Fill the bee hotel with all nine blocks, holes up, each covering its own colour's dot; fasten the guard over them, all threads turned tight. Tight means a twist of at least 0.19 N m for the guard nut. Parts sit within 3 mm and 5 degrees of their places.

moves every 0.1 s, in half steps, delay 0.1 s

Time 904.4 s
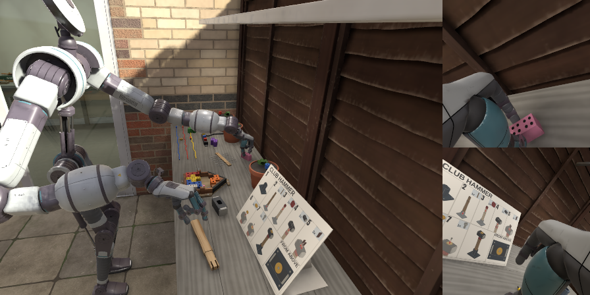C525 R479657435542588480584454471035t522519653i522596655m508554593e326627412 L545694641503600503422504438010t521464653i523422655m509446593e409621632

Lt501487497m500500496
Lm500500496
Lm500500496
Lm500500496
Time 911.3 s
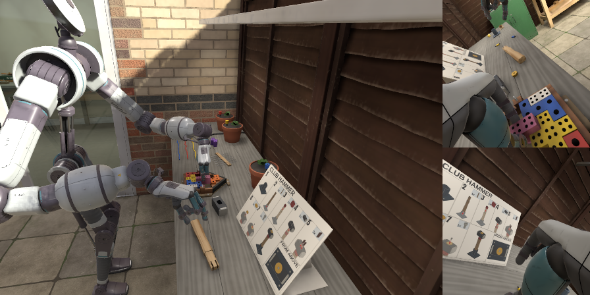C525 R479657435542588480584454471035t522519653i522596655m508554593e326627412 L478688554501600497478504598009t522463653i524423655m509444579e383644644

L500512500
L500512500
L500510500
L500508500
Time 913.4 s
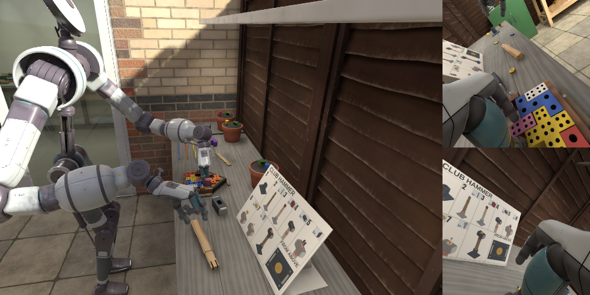C525 R479657435542588480584454471035t522519653i522596655m508554593e326627412 L478692554501600497478504597015t522467653i523417654m509445584e382644643

Lm500502505
Lm500500503
Lm500500503
L500494500m500499502
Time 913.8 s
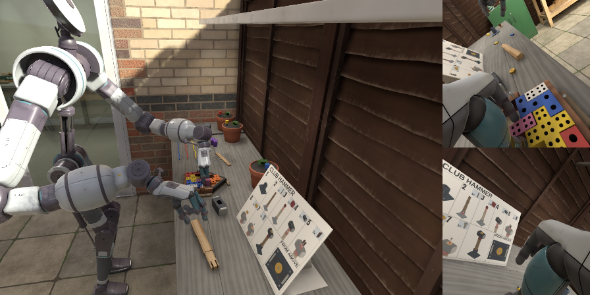C525 R479657435542588480584454471035t522519653i522596655m508554593e326627412 L478692554501600497478504597015t522467653i523417655m509447590e382644643

L498484500m500499502
L500464500t500502500i500498500
L500440500t500506500i499494500m499499501
L501416504500498500500t500509500i499491499
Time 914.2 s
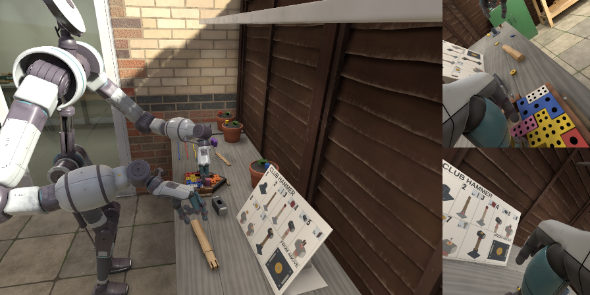C525 R479657435542588480584454471035t522519653i522596655m508554593e326627412 L478687554502600496478504598017t521468653i523416655m509446592e383643644

L500400512500494502500t500511500i499490499m500500501
L500392522500490502500t500511500i499489500
L500390533500486502500t500511500i499489500
L500394543502482502500t500509500i500491500
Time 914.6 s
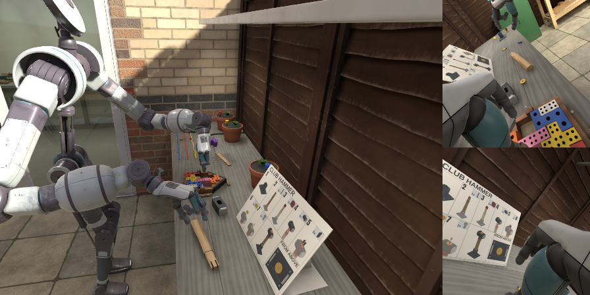C525 R479657435542588480584454471035t522519653i522596655m508554593e326627412 L478666557502600496473504596037t521481653i522402655m509446593e386638650

L499402553502478502500i500495500
L500406559500472502500
L499414567500468502500
L498420571500468502500
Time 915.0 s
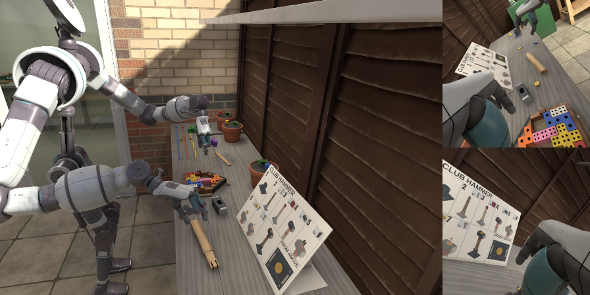C525 R479657435542588480584454471035t522519653i522596655m508554593e326627412 L478646568501600497457503590047t521488653i521396655m509446593e386634659

L499426577500468500500
L500430582502468500500
L499436586502466502500e485484542
L498440589502466502500
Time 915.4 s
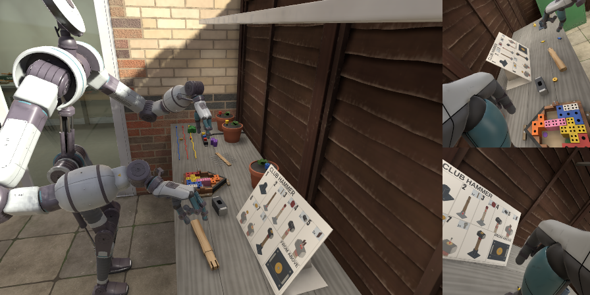C525 R479657435542588480584454471035t522519653i522596655m508554593e326627412 L478631585501600498437503578047t521488653i521395655m509446593e383630668

L498446591502466500500
L497448593500468500500
L497454597500468500500
L498462602502468502500
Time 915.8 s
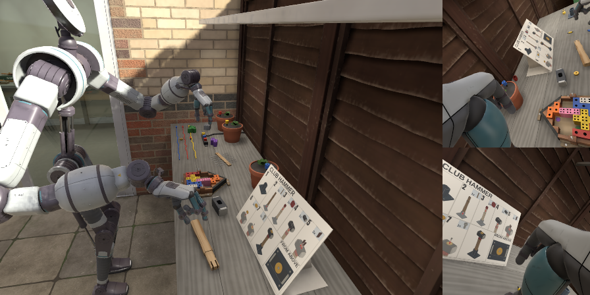C525 R479657435542588480584454471035t522519653i522596655m508554593e326627412 L477620603501600497421502561047t521488653i521395655m509446593e378626678

L498464602502466502500
L498468602502466500500
L498472602502468500500
L497476604502468500500
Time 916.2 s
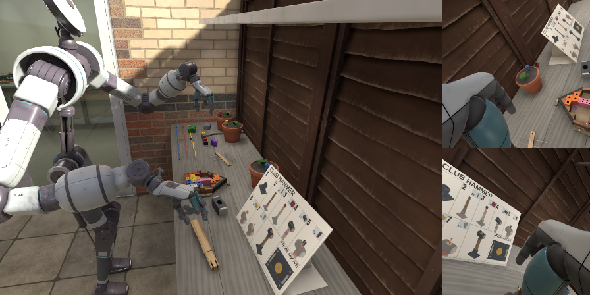C525 R479657435542588480584454471035t522519653i522596655m508554593e326627412 L477613624501600498408502540047t521488653i521395655m509446593e372622687

L497480606502466500500
L499486608502466500500e467488530
L499490608502466500500
L497494606500468500500
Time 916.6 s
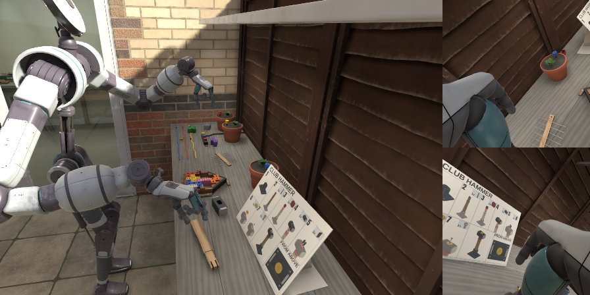C525 R479657435542588480584454471035t522519653i522596655m508554593e326627412 L476609646501600499402501518047t521488653i521395655m509446593e365619693

L497498607502468500500
L497500607502466500500
L499500608502466500500
L497502607502466500500
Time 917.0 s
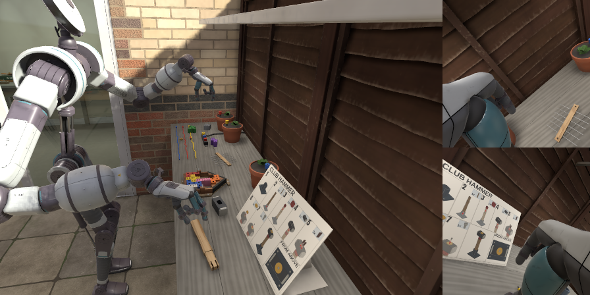C525 R479657435542588480584454471035t522519653i522596655m508554593e326627412 L476609668501600499400500494047t521488653i521395655m509446593e359616699

L497504606502468500500
L497508607502468500500
L499512606502466500500
L499516606502466500500
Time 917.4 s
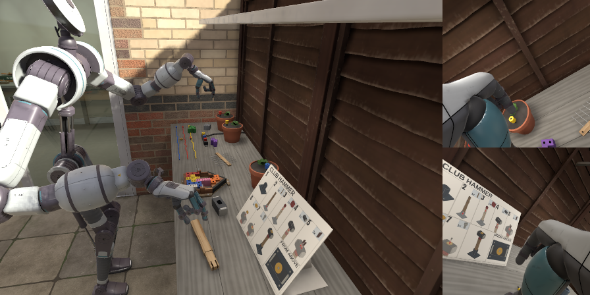C525 R479657435542588480584454471035t522519653i522596655m508554593e326627412 L475610691500600499404500471047t521488653i521395655m509446593e354614703

L497520606502466498500
L497524604502468498500
L498528602502468498500
L498532602502466500500
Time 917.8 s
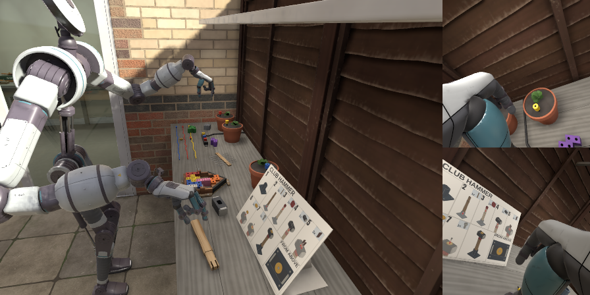C525 R479657435542588480584454471035t522519653i522596655m508554593e326627412 L475614712500600500414500450047t521488653i521395655m509446593e350613705

L498540602504466501500
L498544600504466501500
L499548596502466498500
L499552594502466498500
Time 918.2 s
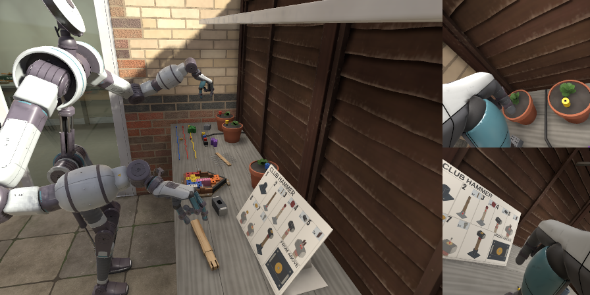C525 R479657435542588480584454471035t522519653i522596655m508554593e326627412 L474622733500600500428500430047t521488653i521395655m509446593e350613705

L498558591502468498500
L499562587504468501500
L499568584504466499500
L501574578504466499500
